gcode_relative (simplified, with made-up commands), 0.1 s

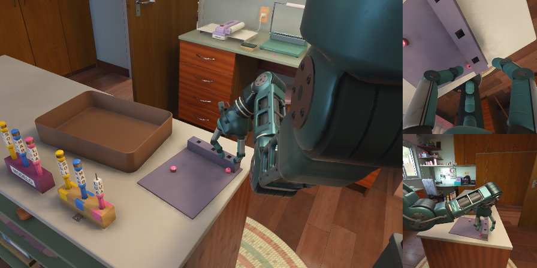R 233 -455 73, 1 0 -100, -99 -15 -1, 53, tips 0 -24 153, 49 28 154, -20 12 153. Base. Camera 158 244 614, 20 -80 -56, -96 -28 6

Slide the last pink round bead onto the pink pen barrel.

G91 G1 X-1.5 Y-1.6 Z-3.2 A0.0 B0.0 C0.0 S56.4
M100 (index) 1.3 0.8 -0.3
